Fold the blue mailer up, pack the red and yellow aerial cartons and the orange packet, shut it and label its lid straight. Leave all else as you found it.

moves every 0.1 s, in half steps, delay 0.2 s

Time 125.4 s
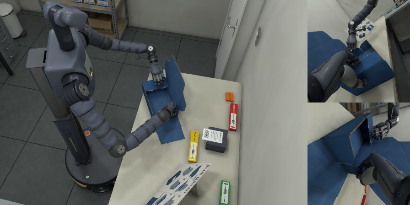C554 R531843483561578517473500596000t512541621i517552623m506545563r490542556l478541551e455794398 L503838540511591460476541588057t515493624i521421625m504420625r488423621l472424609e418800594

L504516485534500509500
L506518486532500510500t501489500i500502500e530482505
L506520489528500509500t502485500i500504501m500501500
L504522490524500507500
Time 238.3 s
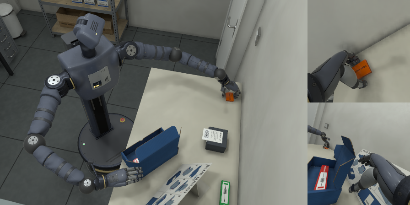C554 R472807372556575536579439505090t515495625i521599626m504600626r488600621l472600605e363773393 L628853525501600500400501508066t515495624i521414625m504415625r488413622l473418609e533800567

Lt500495500i500505500m500505500r500505500l500505500
Lt500495500i500505500m500505500r500505500l500505500
Lt500495500i500505500m500505500r500505500l500505500
Lt500495500i500505500m500504500r500505500l500505500
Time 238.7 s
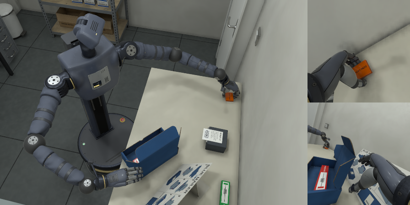C554 R472807372556575536579439505090t515495625i521599626m504600626r488600621l472600605e363773393 L628853525501600500400501508056t515491624i521419625m504421625r488419622l473424609e533800567

Lt500495500i500505500m500504500r500506500l500505500
Lt500499500i500505500m499500500r500506500l500505500
Li500506500m500499500r500506500l500505500
Li500503500r500501499l500505500
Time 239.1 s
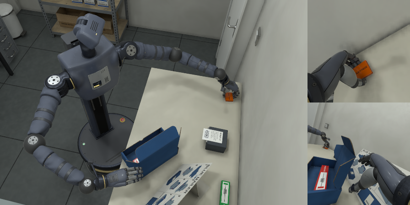C554 R472807372556575536579439505090t515495625i521599626m504600626r488600621l472600605e363773393 L628853525501600500400501508048t515488624i521425626m504426625r488426622l473431609e533800567

Lt500493500m500502500r500502499l500496500
Lt500487499i500503499m500503499
Lt500485498i500506498m500504499r500501500
hold
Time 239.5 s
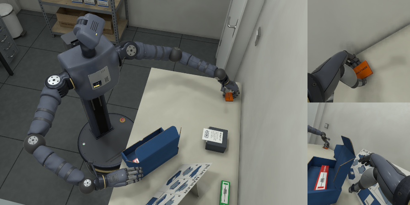C554 R472807372556575536579439505090t515495625i521599626m504600626r488600621l472600605e363773393 L628853525501600500400501508047t515488625i521426626m504426625r488428622l473433609e533800567

Lt500486499i499507499m500504500r500502500
Ll500501500
hold
hold
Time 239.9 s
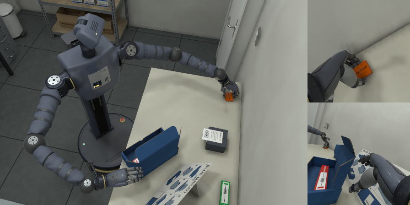C554 R472807372556575536579439505090t515495625i521599626m504600626r488600621l472600605e363773393 L628853525501600500400501508045t515487624i521426625m504427625r487427622l473430609e533800567

L493468496
L482436490
L458432480499506499500
L431450469494512500500
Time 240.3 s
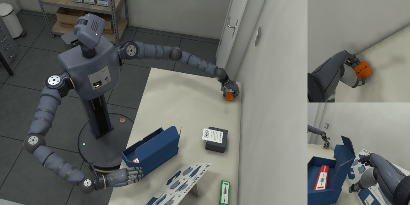C554 R473808372555575536579439505090t515495625i521599626m504600626r488600621l472600605e363773393 L627849524501600500400501508045t515487625i521426625m504427626r487428622l473431609e533799568

L416466459494516500500e488462559
L409480452496518501500e489460549
L406488446497522503500e491464537
L406488444499524501500t499487498i500507499m500504499r500503499
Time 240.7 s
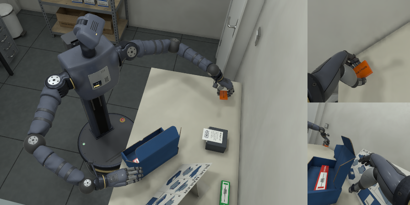C554 R472807373555575536579439505090t515495625i521599626m504600626r488600621l472600605e363773393 L612839517502600497401502517045t515487625i521426625m504427626r487428622l473431609e531792579

L406486444499522501500
L407486442501522501500
L409484441501524501500
L410484442503522500500
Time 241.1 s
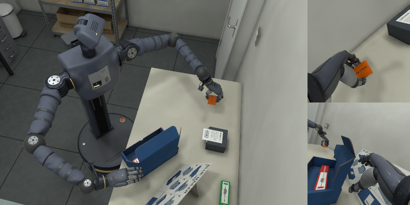C554 R472807372555575536579439505090t515495625i521599626m504600626r488600621l472600605e363773393 L591837504501600497405502533045t515487624i521426625m504427625r487428622l473431609e530785586

L409484444503522500500
L409484444503522500500
L410484442504522501500
L410484442504520501500
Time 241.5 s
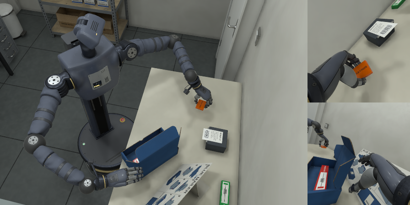C554 R472807372555575536579439505090t515495625i521599626m504600626r488600621l472600605e363773393 L574834493501600499411501546045t515487624i521427625m504427625r487428622l473431609e530788584

L410482442503520500500
L410482442503518500500
L410482442501518501500
L409482441500518500500
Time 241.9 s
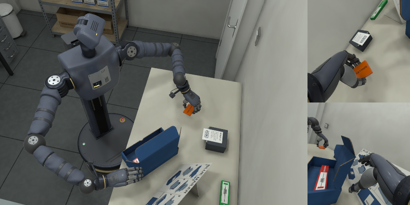C554 R472807372555575536579439505090t515495625i521599626m504600626r488600621l472600605e363773393 L552829479501600502421500561045t515487624i521427625m504427625r487428622l473431609e531797575

L412484441500516500500
L415486438500514500500e501530409
L415486435501512501500t498487499r501502500
L416488431499512501500
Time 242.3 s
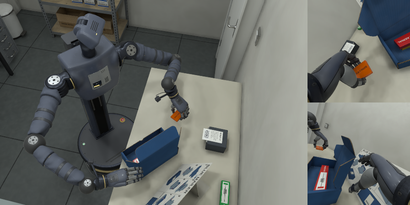C554 R472807373555575536579439505090t515495625i521599626m504600626r488600621l472600605e363773393 L535826468501600502428500569045t515487624i521427625m504427625r487428622l473431609e532806559

L420492427499512501500
L423496424499510501500
L428498420497510500500
L433502417497508500500
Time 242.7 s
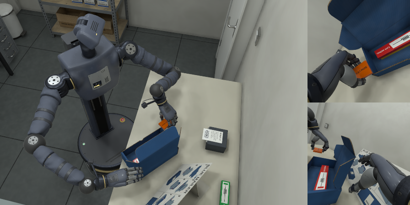C554 R472807372555575536579439505090t515495625i521599626m504600626r488600621l472600605e363773393 L515824451501600502435500576045t514487625i521427625m504427625r488427622l473431609e530812537

L439506414499508501500
L443510413499508501500t500486498r500503499e466496419
L449514413497508500500
L457522416497506500500
